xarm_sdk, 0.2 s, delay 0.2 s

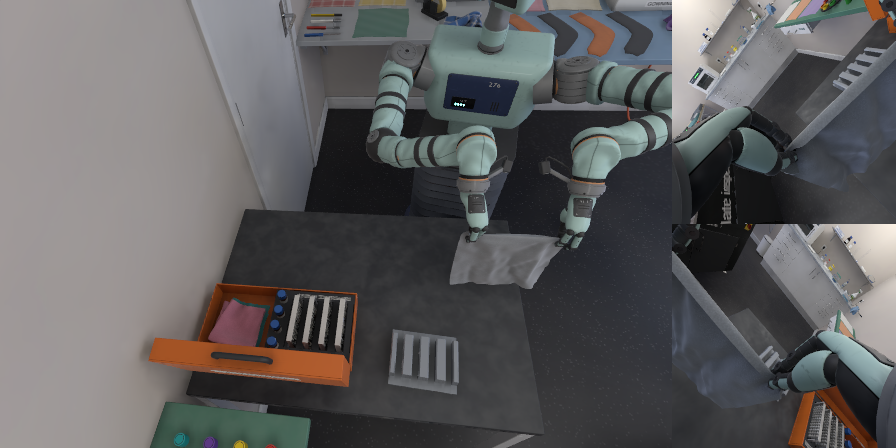R 576 45 267, 0 0 -100, 96 27 0, 0, tips 13 34 106, 19 42 105, 5 40 107. L 538 229 267, 1 0 -100, -99 -15 0, 0, tips 13 -36 103, 18 -47 105, 3 -45 105. Base. Camera 1122 -37 1010, -54 -25 -80, -31 95 -8
right.set_servo_cartesian([575.9, 44.7, 267.1, -180.0, 0.2, 105.8])
right.set_gripper_position(0)
right.move_thumb(13.1, 33.6, 105.8)
right.move_index(19.3, 41.8, 105.4)
right.move_middle(4.6, 40.2, 106.6)
left.set_servo_cartesian([537.5, 229.4, 266.8, -179.7, -0.3, -81.6])
left.set_gripper_position(0)
left.move_thumb(13.1, -36.1, 102.9)
left.move_index(18.5, -46.5, 105.1)
left.move_middle(3.1, -45.3, 104.6)
base.move(0.0, 0.0, 0.0)

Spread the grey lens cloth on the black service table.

right.set_servo_cartesian([577.7, 41.8, 267.4, -180.0, 0.2, 105.8])
right.move_thumb(14.9, 59.6, 94.8)
right.move_index(15.7, 27.1, 98.8)
right.move_middle(4.4, 31.1, 101.8)
left.set_servo_cartesian([538.8, 230.5, 267.0, -179.7, -0.3, -81.6])
left.move_thumb(14.7, -51.0, 96.3)
left.move_index(16.5, -33.7, 99.2)
left.move_middle(3.9, -40.5, 102.5)
base.move(-0.1, 0.1, 0.0)
